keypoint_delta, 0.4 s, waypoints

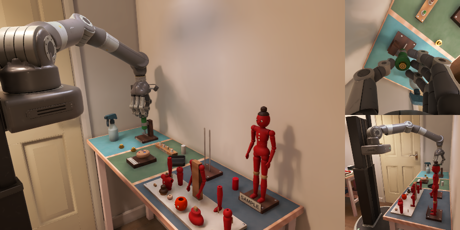R -180 386 1404, 0 100 0, -45 0 -90, 37, tips 0 -30 176, 30 20 176, 0 30 179, -30 20 176. Base. Camera 1243, -1 28 96, 100 5 0

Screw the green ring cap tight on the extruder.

R500501501458499517540499482t500492499i500514502m500505499r500514502 B501500500
